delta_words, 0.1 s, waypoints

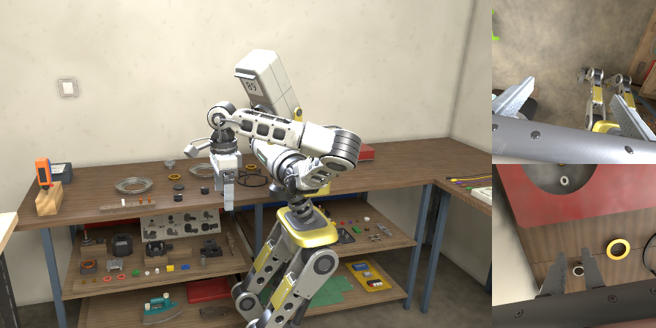R 66 647 2129, 0 100 0, 32 0 -95, 22. L -55 446 952, 0 100 0, -26 0 97, 110. Base. Camera 789, 0 35 94, 100 -1 0

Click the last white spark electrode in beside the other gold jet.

R right 1 tipaway 0 close 1 L right 2 tipaway 0 B513500500
